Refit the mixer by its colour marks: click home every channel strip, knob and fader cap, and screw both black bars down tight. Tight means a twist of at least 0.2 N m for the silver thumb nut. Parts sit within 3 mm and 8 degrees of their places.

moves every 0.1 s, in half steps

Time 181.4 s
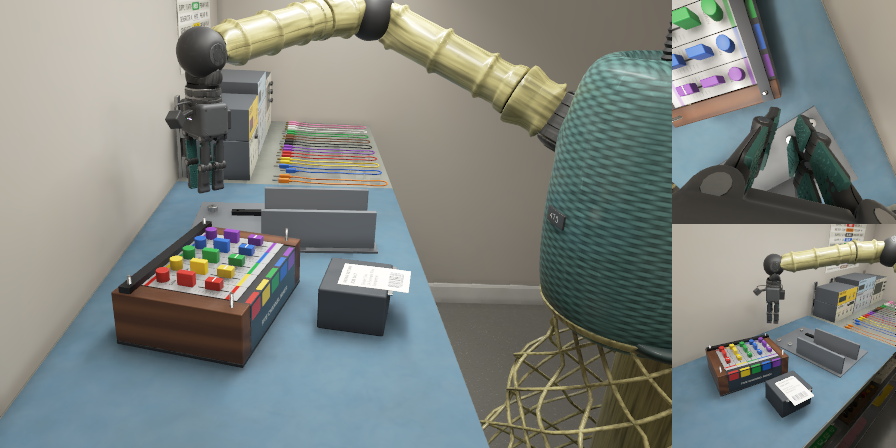C522 R445587513500600500434500575021e524514602

R520502608500534498500e547496581
R520504608500534500500e547502579
R520510608500534500500e548508576
R518514605500534498500e548512572
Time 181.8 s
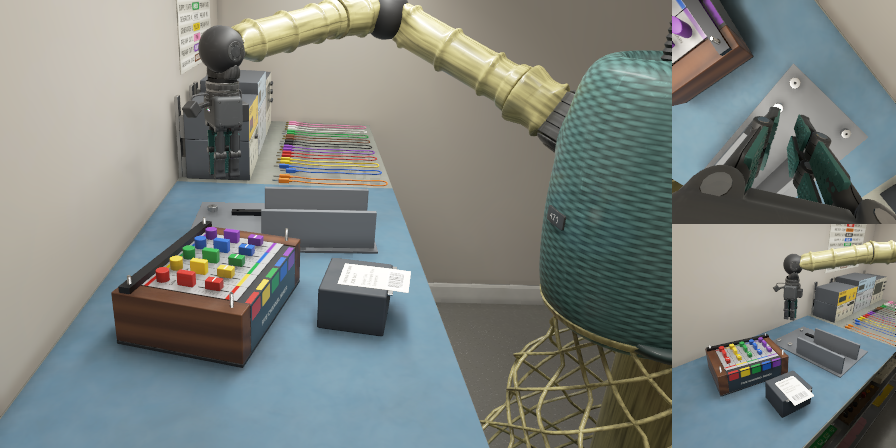C522 R449588536499600500456500590021e534514620

R518522605502534498500e547516568
R520530604502532500500e547518566
R519544598500530500500e544524563
R516554589500528500500e537530554
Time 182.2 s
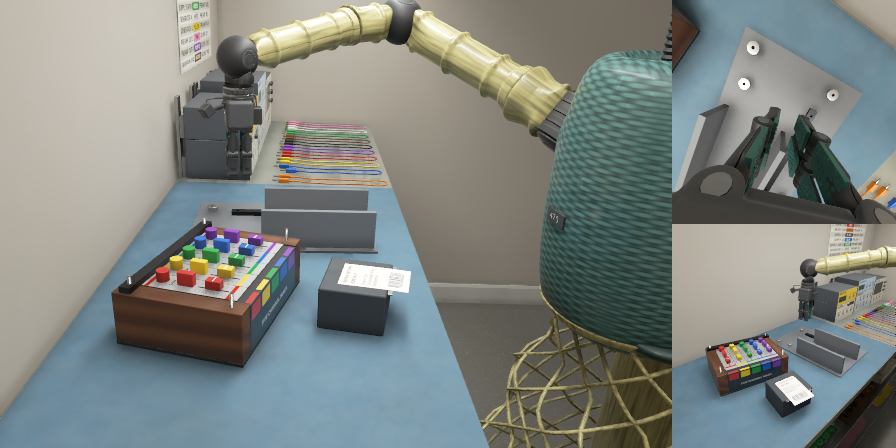C522 R452594556500600500476500597021e545518635

R514570575502524500500e528536543
R511584557502518500500e516538532
R509584535500512500500
R504570518500506500500
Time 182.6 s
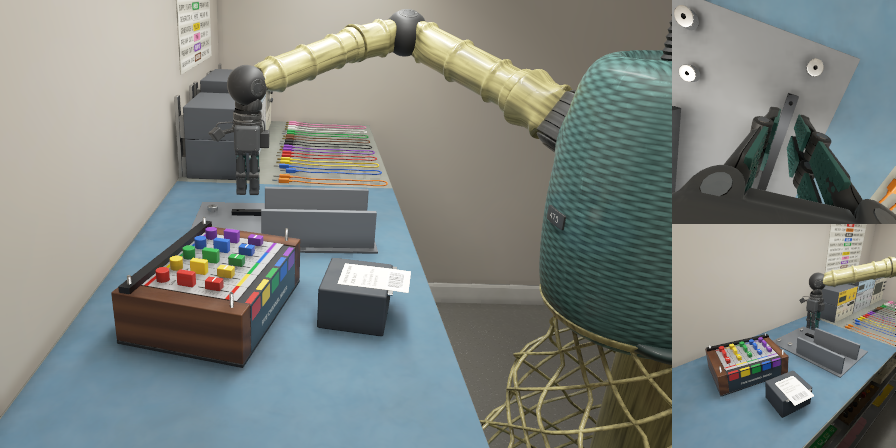C522 R455612572500600500493500600021e549526642

R503542504
R500516500
R500502500
hold
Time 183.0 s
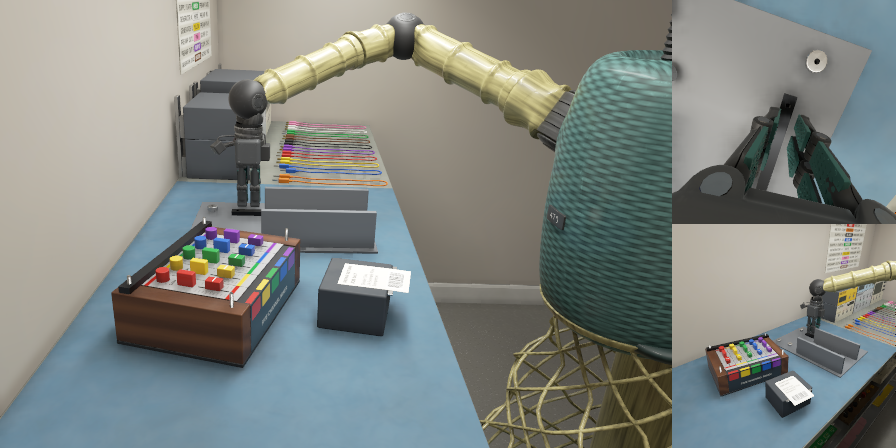C522 R455618573500600500494500600021e548528642

hold
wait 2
R501496496
hold
hold
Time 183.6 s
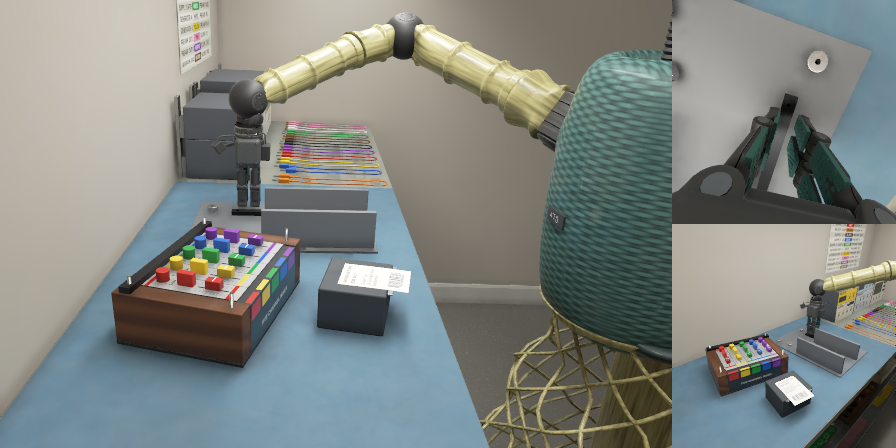C522 R455618573500600500494500600021e548528642

hold
R500500498500500500503
hold
R500504498
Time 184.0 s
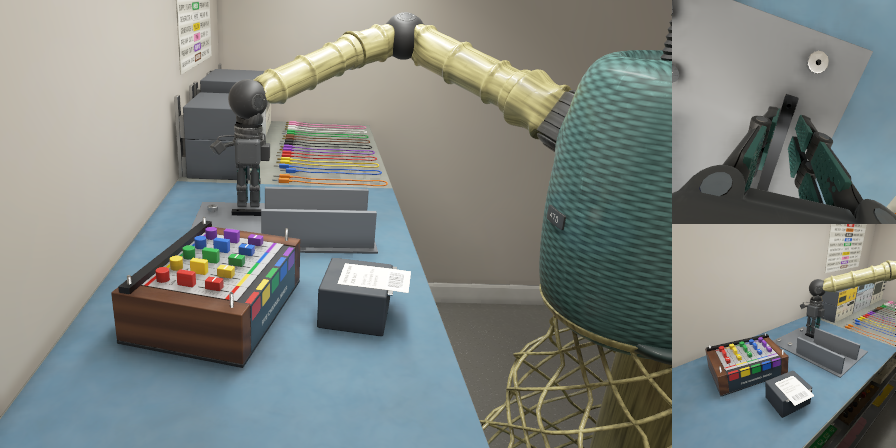C522 R455618572500600500494500600024e548528642

R501514496
R501524496
R500526498e494518501
R500520500e496514501
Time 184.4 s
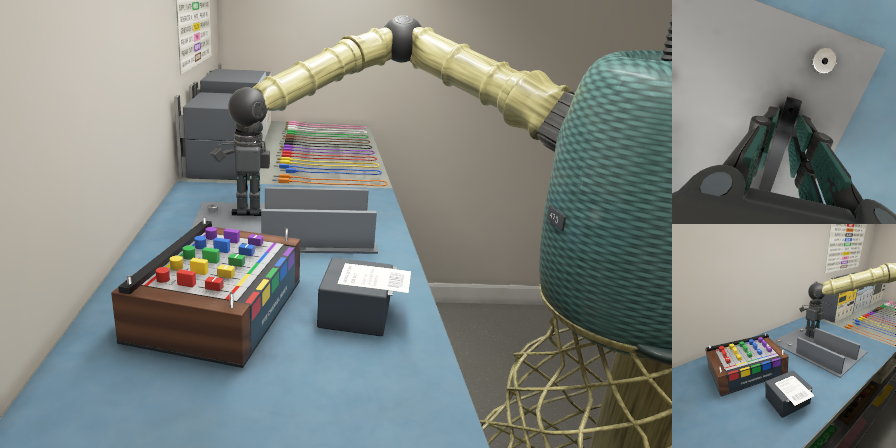C522 R455623572500600500494500600024e547529642

R502510500
hold
hold
hold
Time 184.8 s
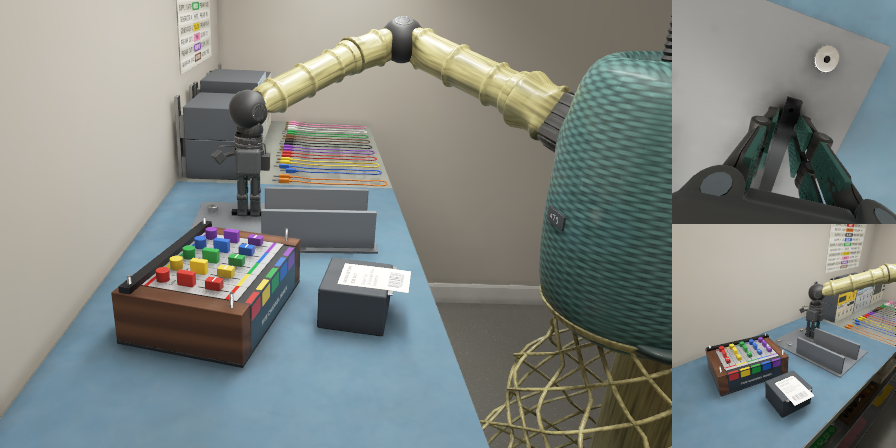C522 R455623572500600500494500600024e547530642

R500500500500500500475
hold
hold
hold
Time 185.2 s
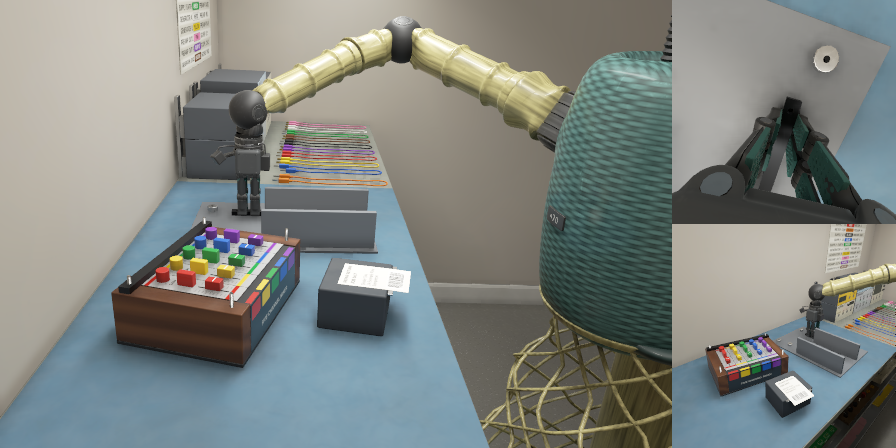C522 R455624572500600500494500600017e547530642

hold
hold
R500482498
R500452498
R502420498e512474502
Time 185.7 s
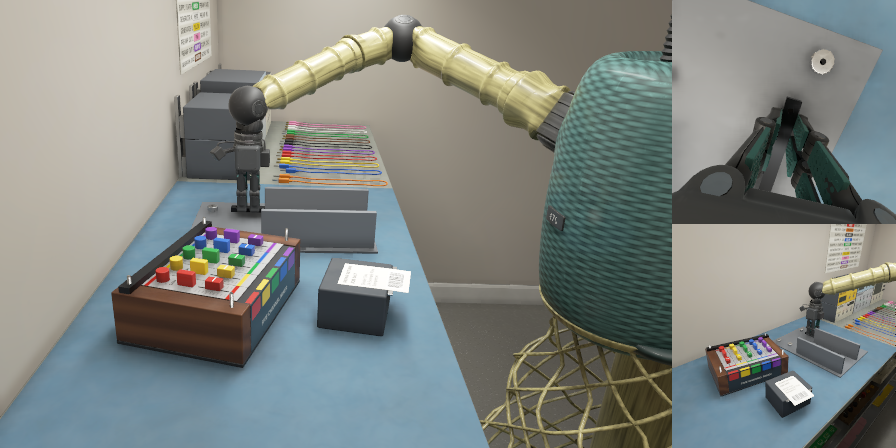C522 R455621572500600500494500600017e548528642

R502400498e514472502
R503394490502498498500e512466496
R503396473500494498500e504460485
R505416447500486498500e491462475
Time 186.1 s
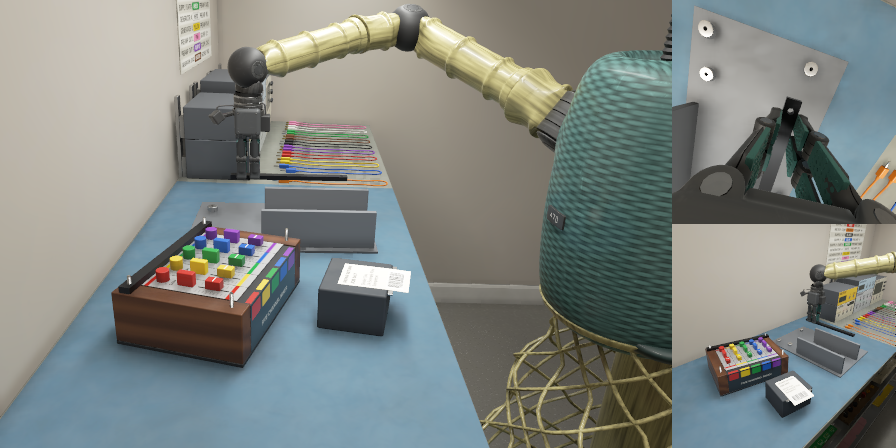C522 R456600571500600500493500600017e551521642

R509444418502478500500e475468461
R511470398502474500500e466474454
R512490392500472498500e459480447
R514496391500472498500e456482443
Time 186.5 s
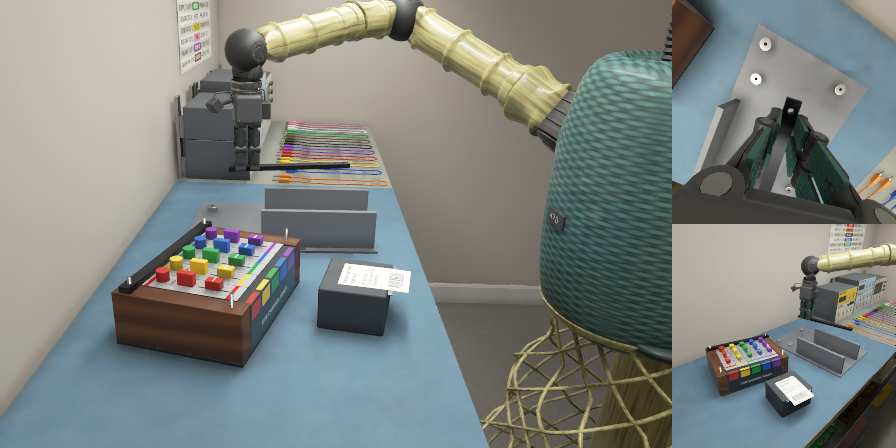C522 R457590553500600500476500597017e544515632

R514500389500472500500e456486441
R514500387500472500500e456488439
R514500389500470500500e457490437
R512498390498470498500e459488433
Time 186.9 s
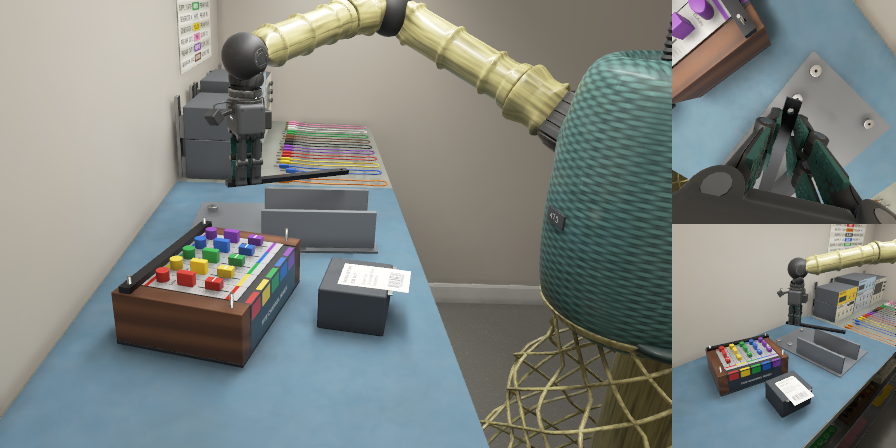C522 R461590526500600501453499588017e534512619

R512498392498472498500e459492431
R512498392500472500500e460494429
R514500391500472500500e462494426
R514500389500472500500e462498422
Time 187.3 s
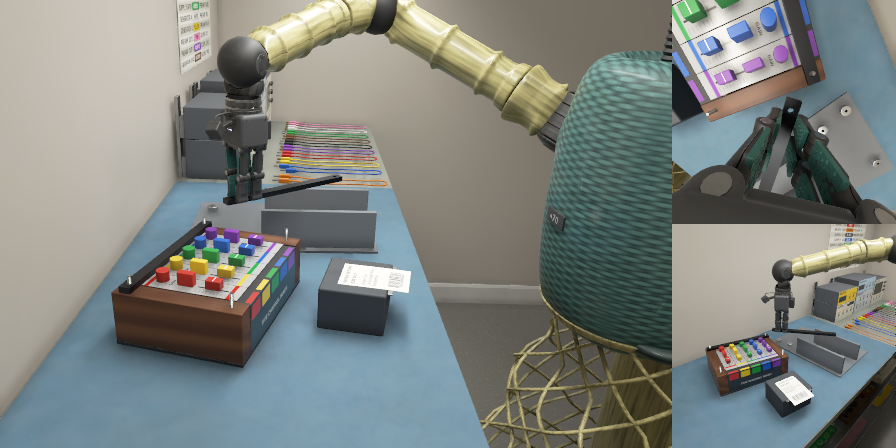C522 R463590506500600501438500578017e526510603

R512498390500472500500e463498418
R512498392500470500500e467500418
R514498391500470500500e469502417
R514498391500472500500e470504413
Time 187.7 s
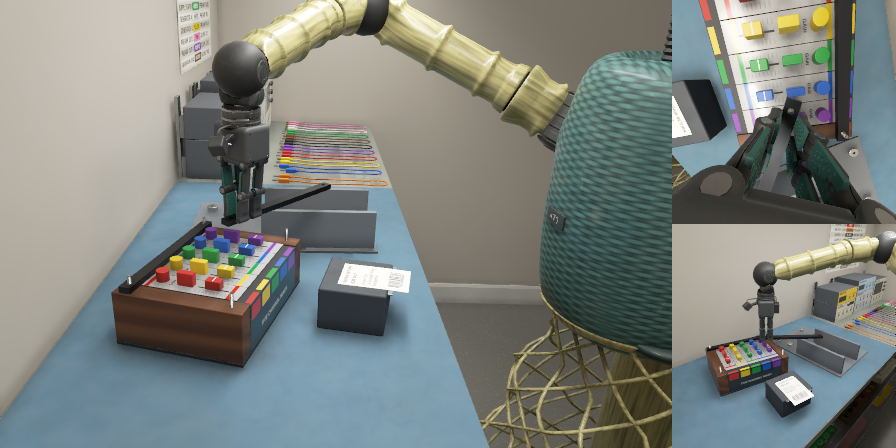C522 R466590479500600501420500560017e518510585

R512498392500472500500e474506411
R512500392500472500500e476510408
R512500392500472500500e480510408
R514502391500472500500e482512408
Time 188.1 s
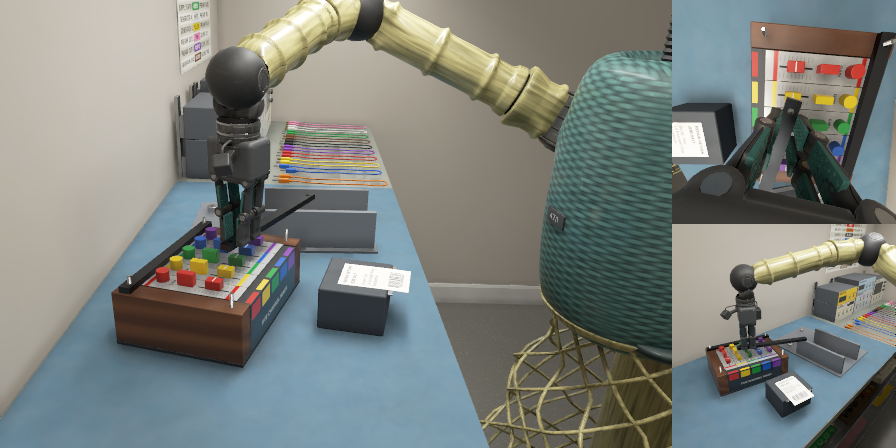C522 R468590459500600501411500545017e513512565

R514508393500472500500e486516409
R510516410500476500500e490518421
R508522436500484500500e493518444
R506520465498492500500
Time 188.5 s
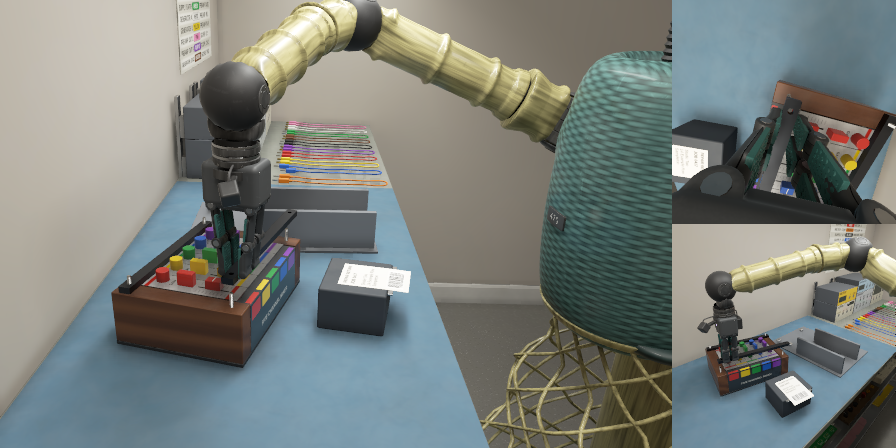C522 R471593436501600501403500526017e510516548

R502510488
hold
hold
R500498500502498500500
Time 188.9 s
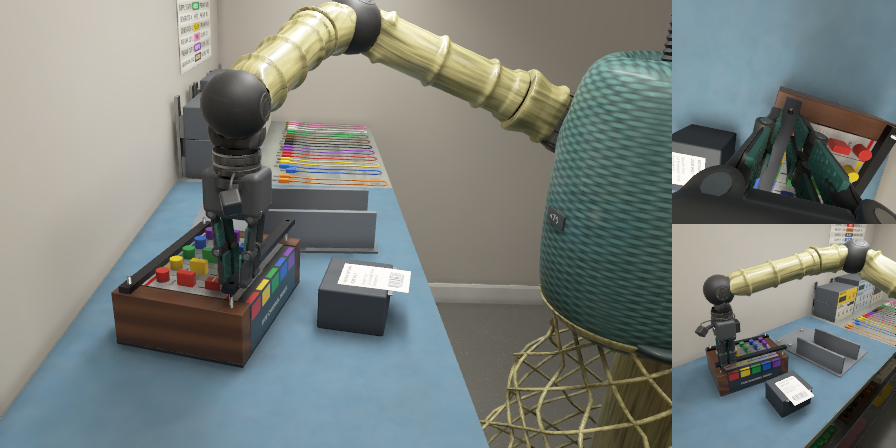C522 R471595435500600500403500525017e510517547

hold
R500498500502500500500
R500502502
R500508502500500500500
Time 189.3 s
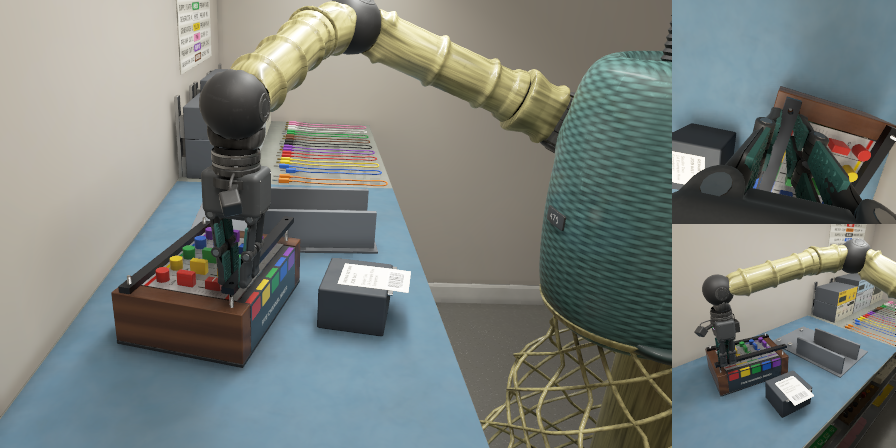C522 R471595435500600501403500524017e510517546

R500512502
R498512500
R500508500
hold
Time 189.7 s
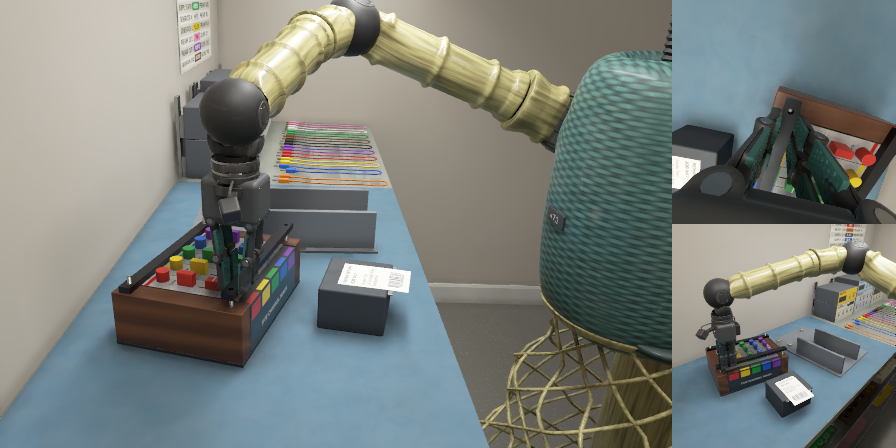C522 R471597435500600500403500524017e510518546

hold
R500498500
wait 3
R502500502
hold
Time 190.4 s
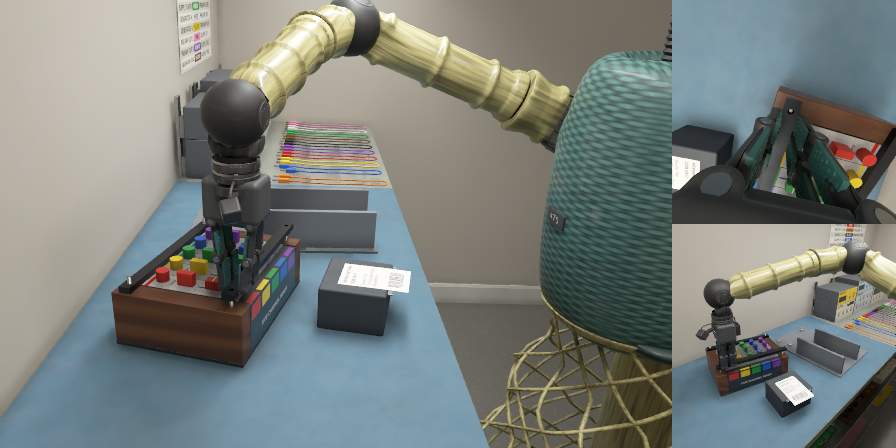C522 R471597435500600500403500524017e510518547

R500500500
hold
hold
R500504500
R500510500
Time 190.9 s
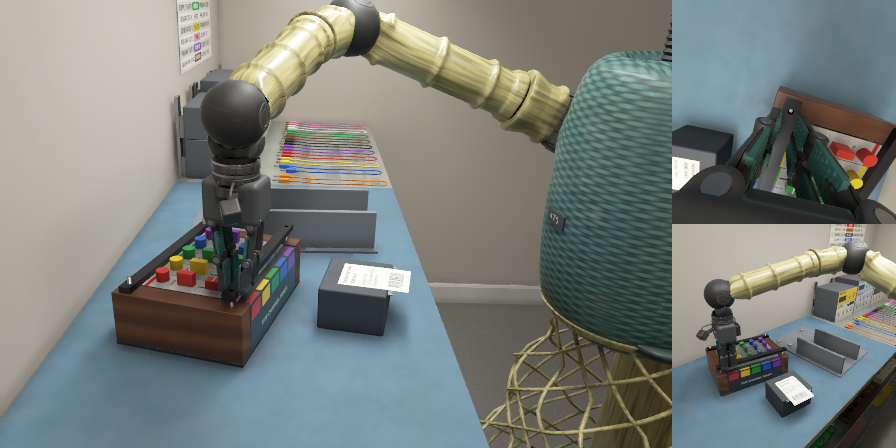C522 R471598435500600500403500524017e510518547

R502514500
R502514500
R500512500e496512503
R500512500
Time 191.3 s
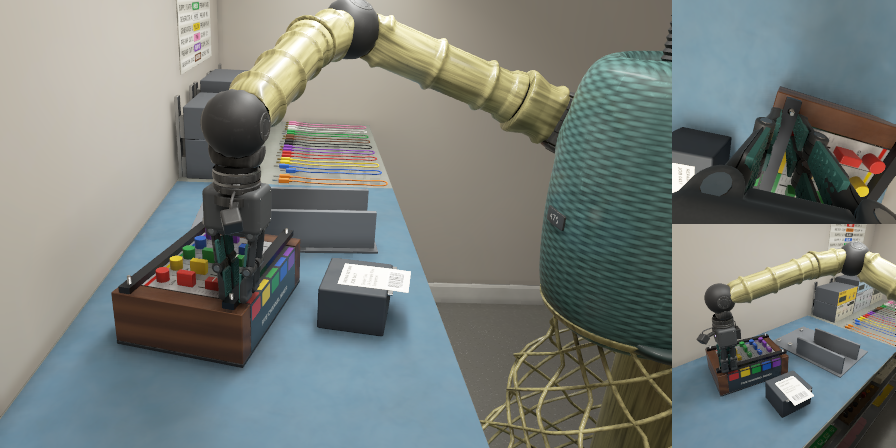C522 R471601435500600500403500524017e509520546

hold
hold
R500502500500500500511
hold
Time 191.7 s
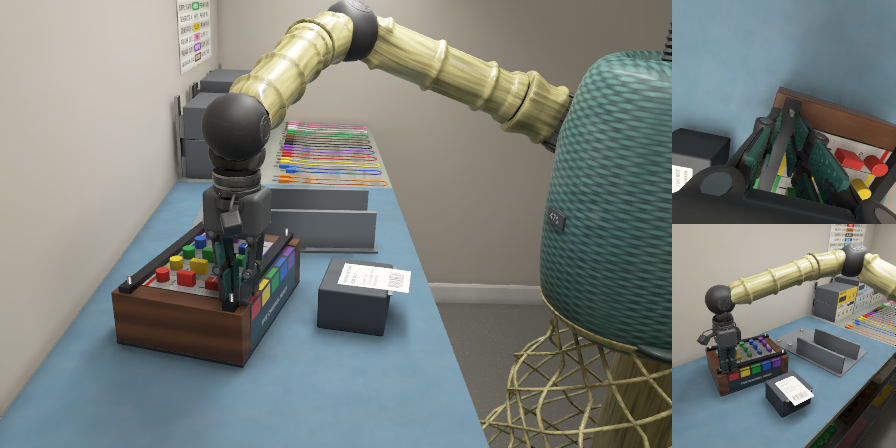C522 R471602435500600500403500524021e509520547

hold
hold
R502494500
R500470500
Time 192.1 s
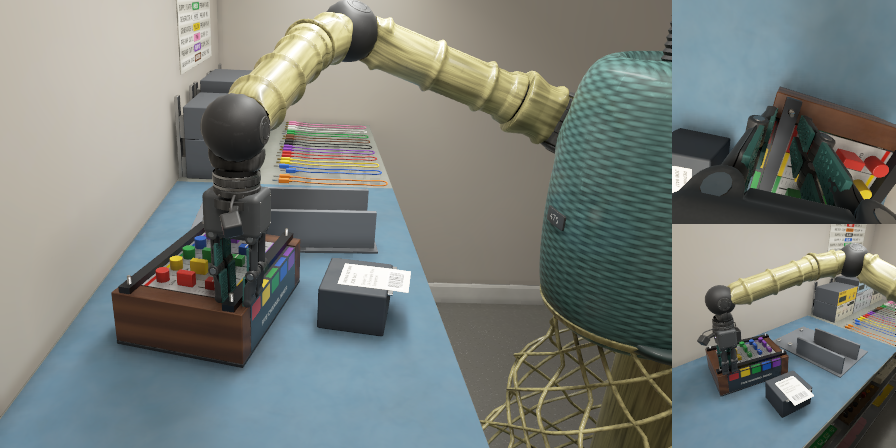C522 R471602435500600500403500524028e509520547

R501444504
R507430523500496500500e512468527
R514434549500492500500e513470553
R520458578500488500500e512476579
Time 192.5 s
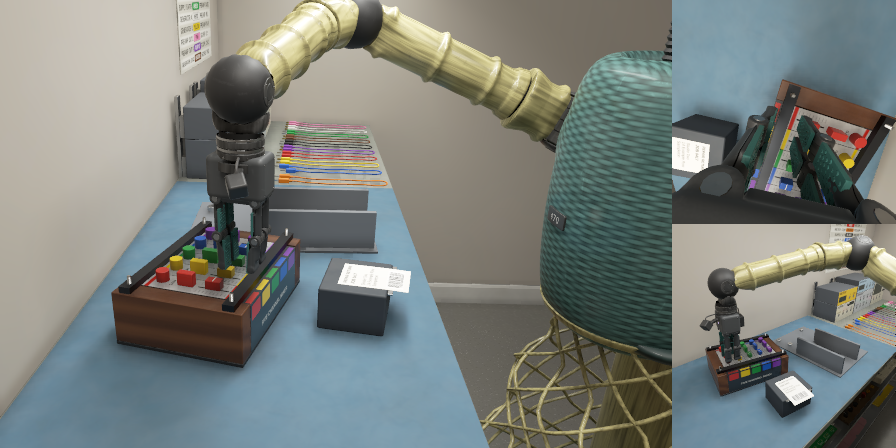C522 R472589440500600500402500521028e511513553

R525486596500486500500e513488597
R525500602500484500500e515496603
R528502603502484498500e519500602
R530500603502484498500e521504602
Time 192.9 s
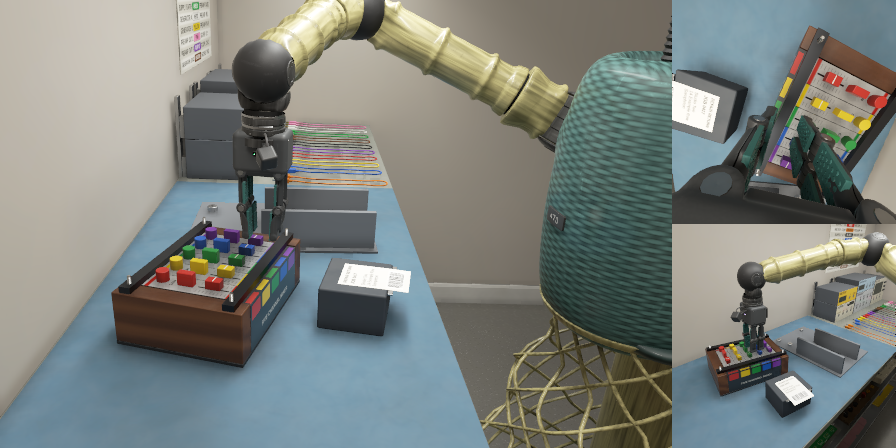C522 R477587459499600500401499512028e515512575

R528500603502484498500e527500601
R528500603500484500500e531504601
R528500603500484500500e536508602
R528502605502484498500e539512600
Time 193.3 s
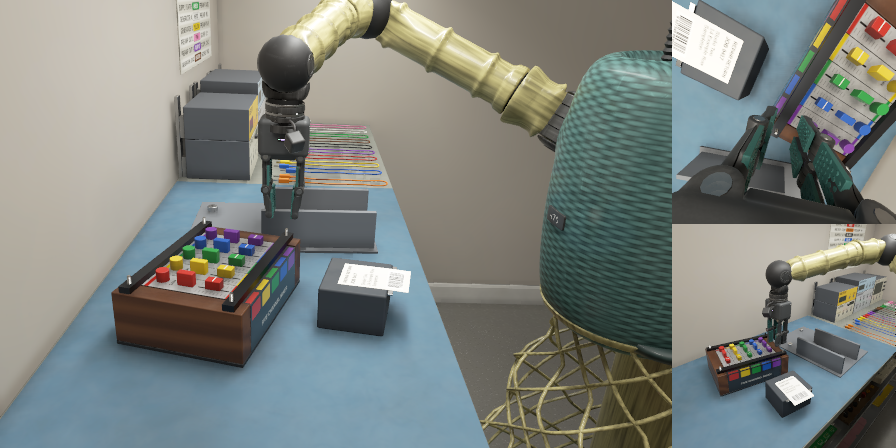C522 R483587484499600499400499498028e522512597

R526502606502484498500e543514595
R526502604502484500500e547516595
R527498601502484500500e551518594
R527500601502484498500e555520594
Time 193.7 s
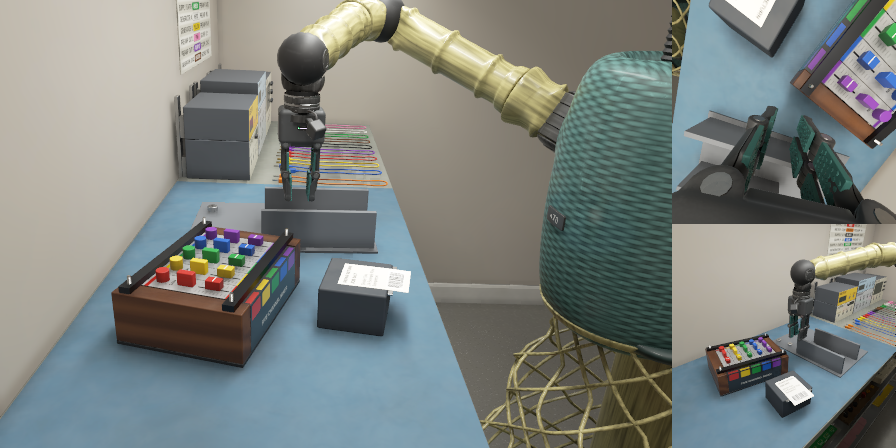C522 R489587506499600500401499486028e532516618

R527500601502484498500e558522589
R526500604502484500500e562528589
R526500604500484500500e568532586
R528500603500484498500e571532581
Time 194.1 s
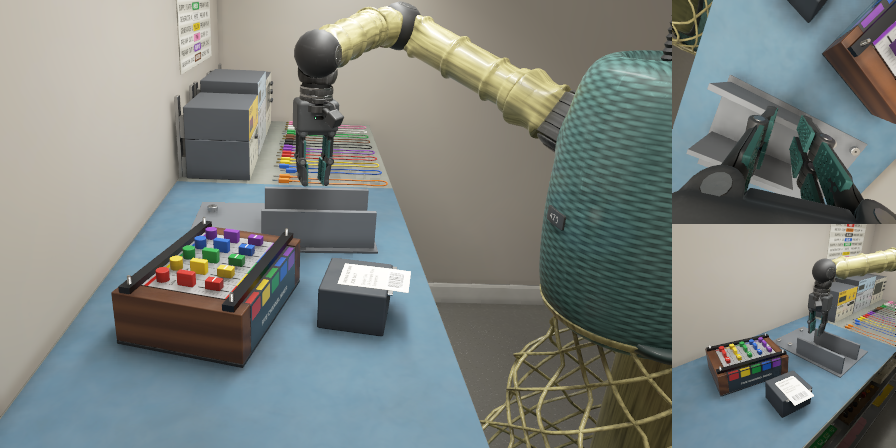C522 R495587529499600499403499475028e546522638

R527502601502484498500e571538578
R527506601502486500500
R527510601502486500500
R525514602502484500500
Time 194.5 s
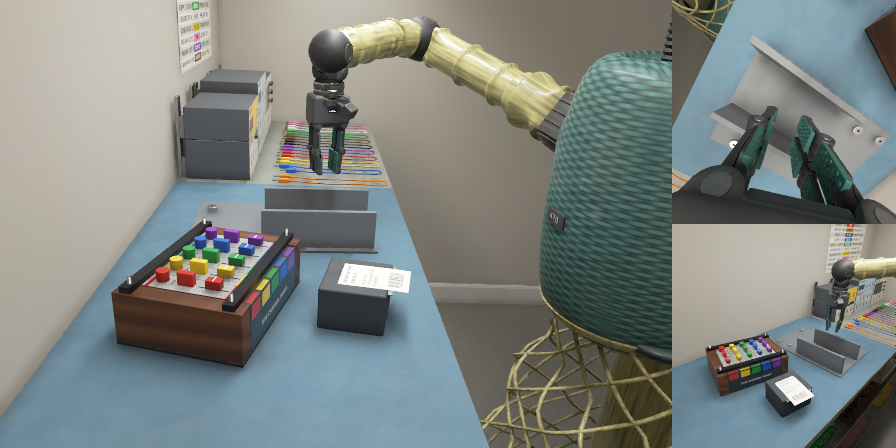C522 R501588551500600499407500464028e563530654

R525518600502484500500
R525528598502484500500e580558556
R525536596502486500500e579562550
R524550590502486500500e576558543
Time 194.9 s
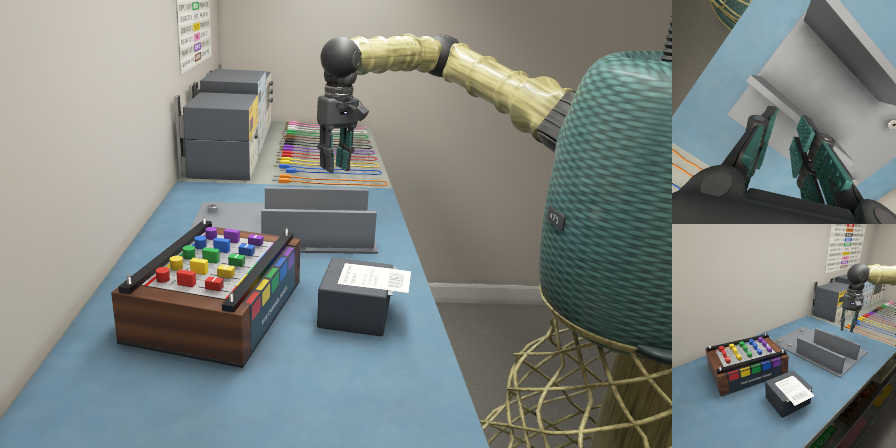C522 R506594572500600500412499453028e581542667

R522562578502488500500e569556535
R516576560502490500500
R512584545500494500500
R507572523500496500500
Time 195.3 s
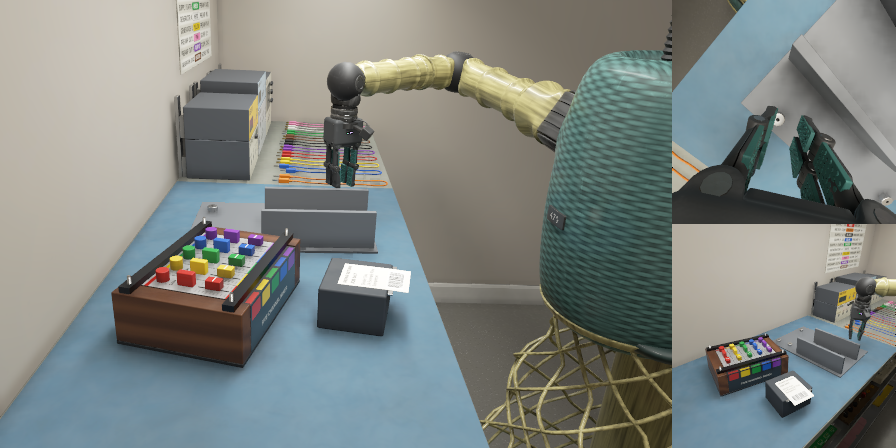C522 R510610586500600500415500447028e594553673

R503554510
R500528500
hold
R500498498
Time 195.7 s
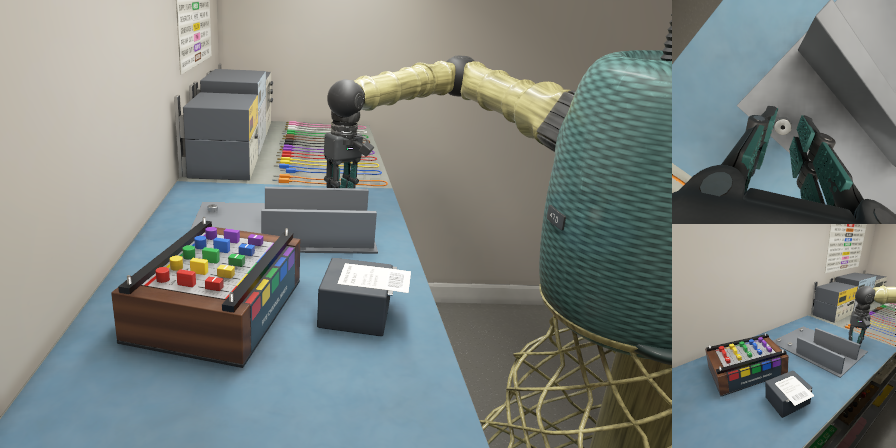C522 R510617588500600500416500446028e595555673

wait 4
R500498498
hold
R500498498
hold
hold
R500510502
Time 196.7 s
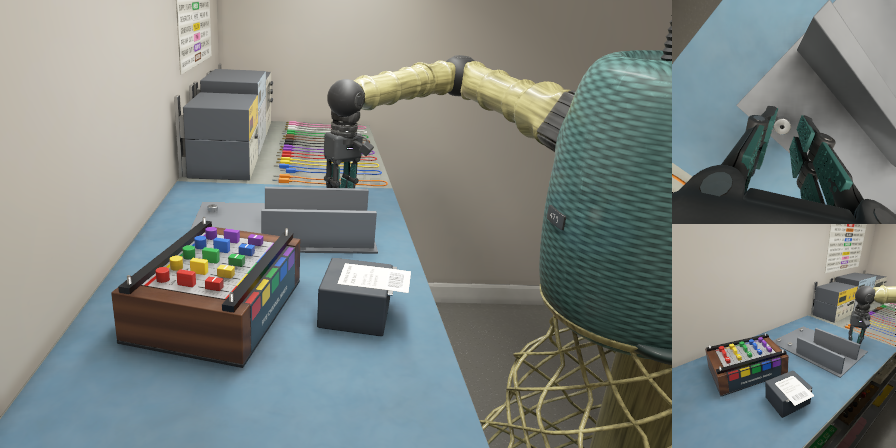C522 R510617587500600500416500446028e594555673

R499520506
R499526504
R500526500
R502516498
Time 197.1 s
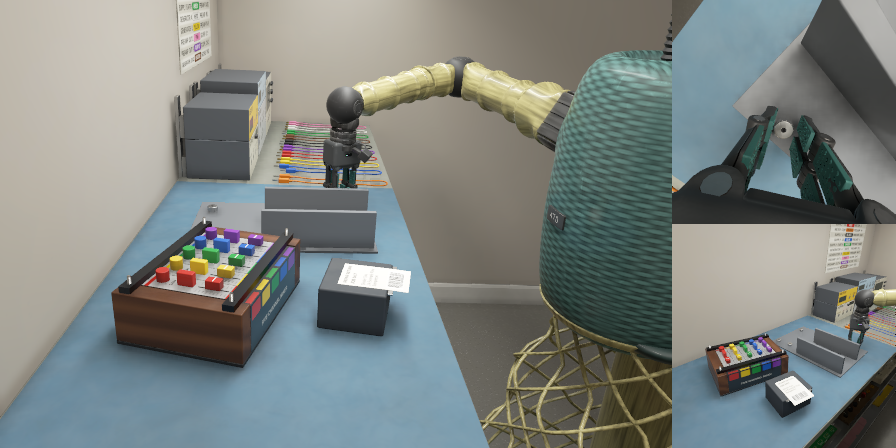C522 R510622588500600500416500446028e594556674

hold
hold
R500498500500500500471
hold
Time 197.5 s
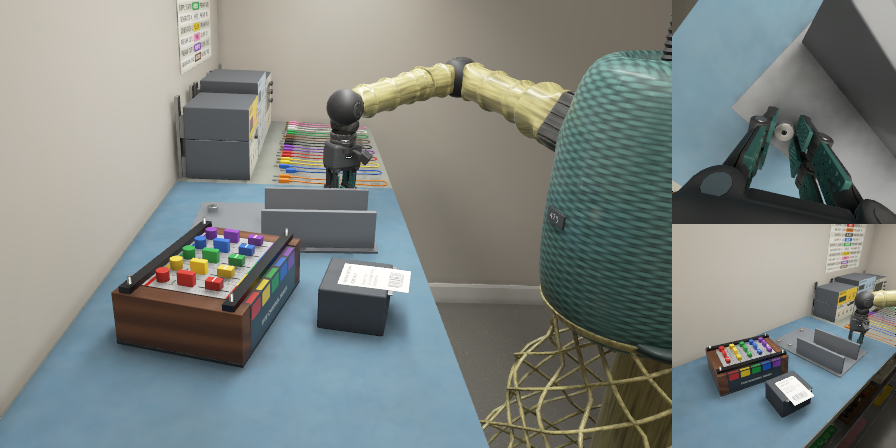C522 R510623588500600500416500446021e595556674

hold
hold
R500494498
R497468496
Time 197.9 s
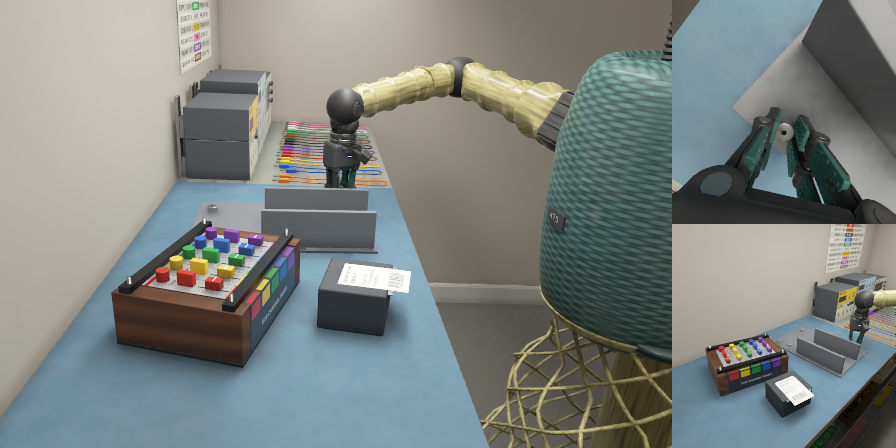C522 R510622588500600500416500446020e595556674

R495438493500498500500
R489414481502492500500
R480404468502486500500
R467406452500480498500e442454475
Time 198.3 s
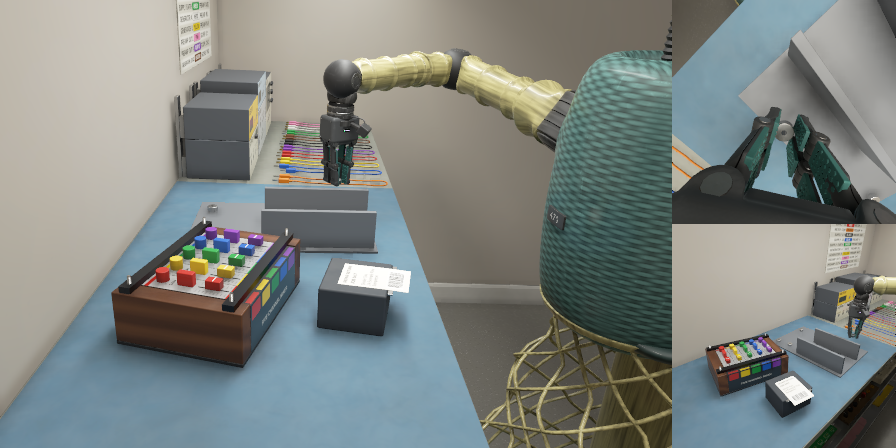C522 R506603584500600500420500440020e590550672

R458418439500474498500e427450465
R449436430500470500500
R443448421500466500500
R440460413500462500500
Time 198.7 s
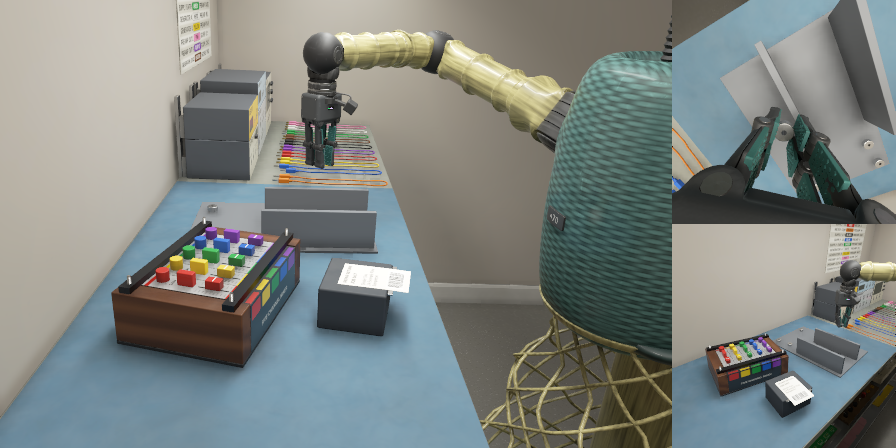C522 R497591570501600500434500425020e573538663

R440470411500462502500
R438480411500462502500e413464433
R436488410500460502500e414472431
R435496408498460500500e416478426
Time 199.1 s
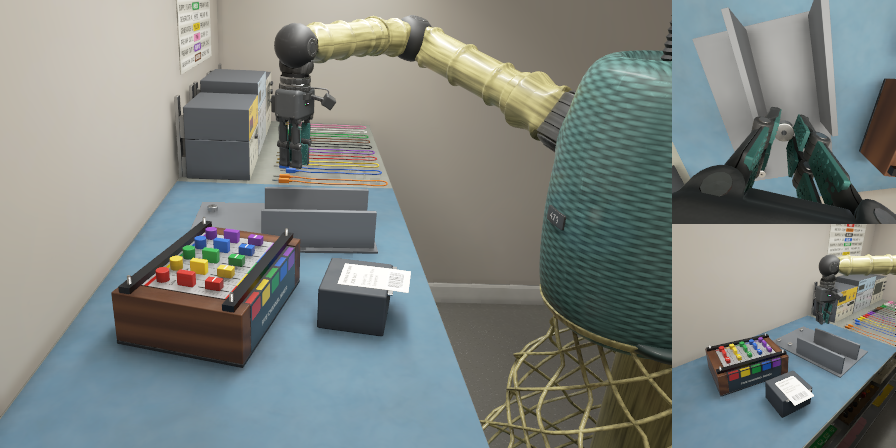C522 R483586551501600501458501409020e554529648

R435498408498460500500e421482424
R436500410498460502500e425486421
R436502410500460502500e427490417
R436504410500462502500e431496416
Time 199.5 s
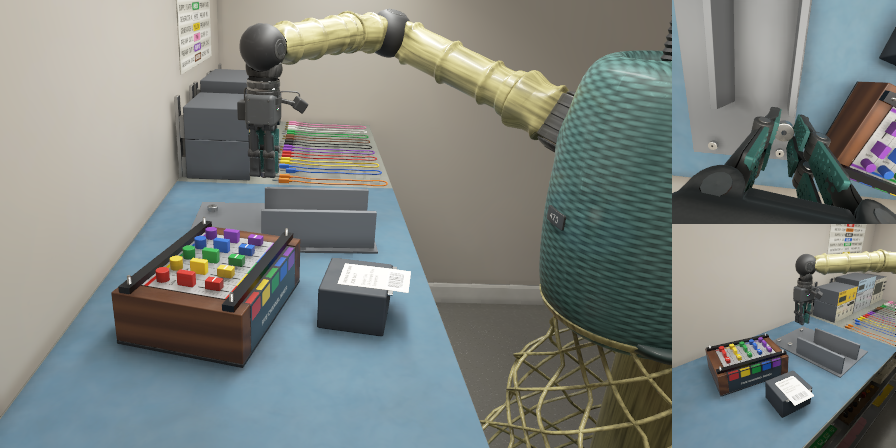C522 R467586529501600501491501400020e537525630

R436506410500460502500e434500414
R436508410498460502500e438504413
R436510412498460502500e442506411
R436516414500462502500e446510410
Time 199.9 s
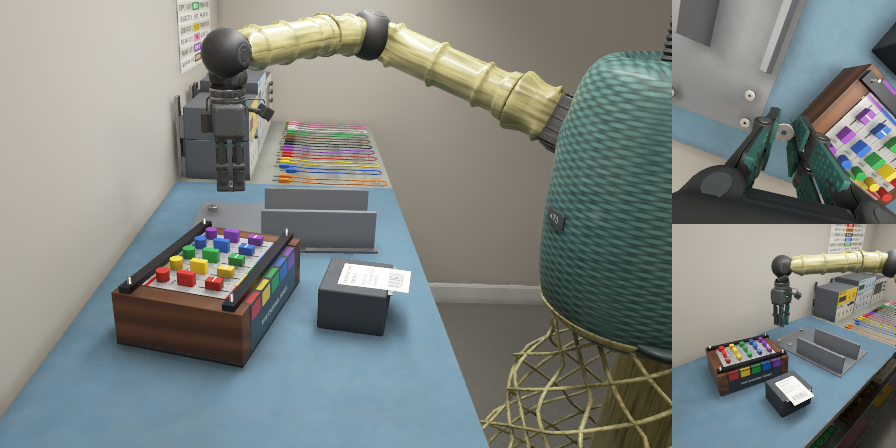C522 R454588510501600500520500402020e523526611

R439522417500464502500e450518414
R454528437500472502500
R471532461498482502500
R486520486498492502500
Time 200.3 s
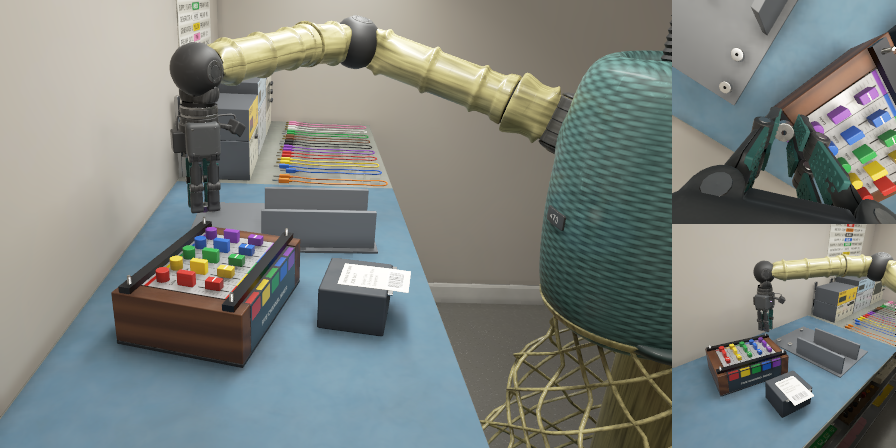C522 R445593497501600500538500407020e515529595

R496508499
hold
hold
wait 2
R500502502
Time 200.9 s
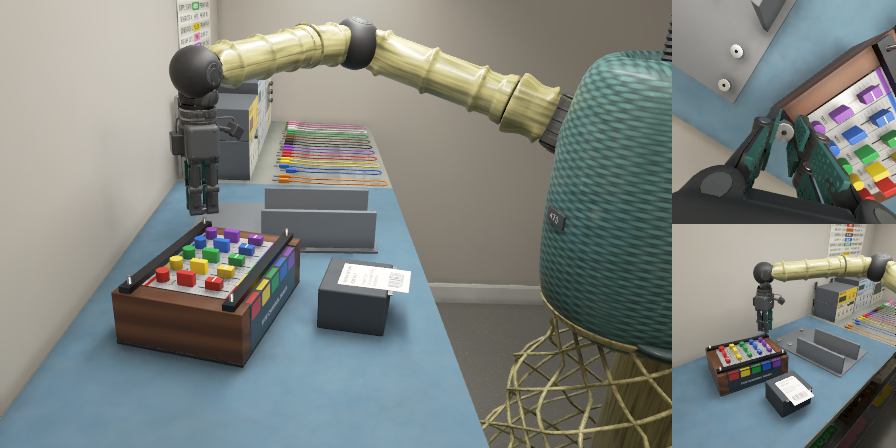C522 R445594497500600500538500407020e515530595

hold
hold
hold
R502502500500500502500
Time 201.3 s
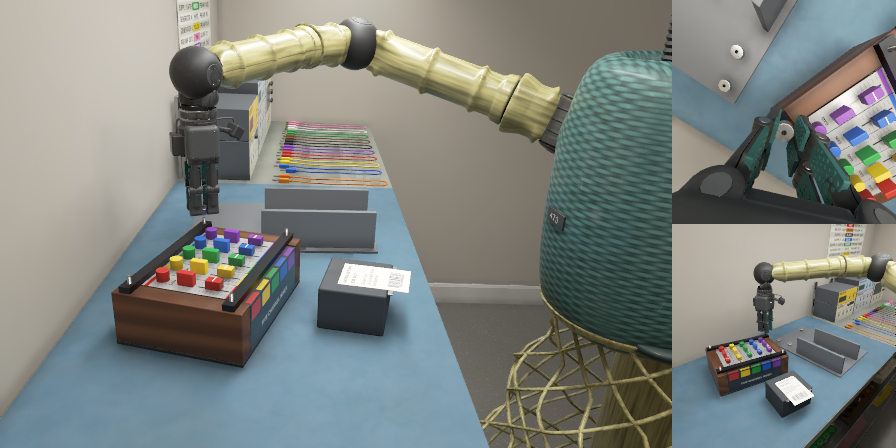C522 R445594498500600500538500407020e515530595

R504506499500498502500
R504508499500488502500
R502508498500480500500
R500506498500476500500e498510502
